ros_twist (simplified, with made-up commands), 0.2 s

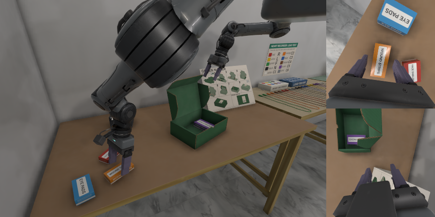R 374 -202 245, 18 37 -91, 98 0 19, 56. L 362 468 38, 0 22 -97, 100 0 0, 72. Base. Camera -57 675 461, 62 -67 -41, -73 -68 -1

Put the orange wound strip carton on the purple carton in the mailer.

right_twist: {linear: {x: 0.000, y: 0.000, z: 0.000}, angular: {x: 0.00, y: 0.00, z: 0.00}}
right_gripper: {position: 0.056}
left_twist: {linear: {x: 0.001, y: -0.004, z: -0.068}, angular: {x: 0.00, y: 0.00, z: 0.00}}
left_gripper: {position: 0.072}
cmd_vel: {linear: {x: 0.000, y: 0.000}, angular: {z: 0.00}}
